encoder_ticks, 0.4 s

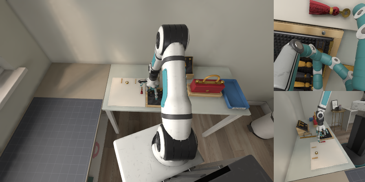R joints 18 52 104 0 24 50, 539 -157 39, 0 0 -100, 37 -93 0, 0, tips 0 -6 133, 89 -29 145, 5 3 133, -6 2 133, -90 -29 145. Torso joints 750. Camera 10 162 924, 52 -19 -83, -34 -94 0
2255,2639,3230,2049,2324,2615,0,0,-6,133,89,-29,145,5,3,133,-6,2,133,-90,-29,145,750

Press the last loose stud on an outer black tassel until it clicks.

2255,2664,3216,2051,2312,2613,0,0,-5,131,87,-29,146,2,4,133,-2,4,133,-87,-28,146,750
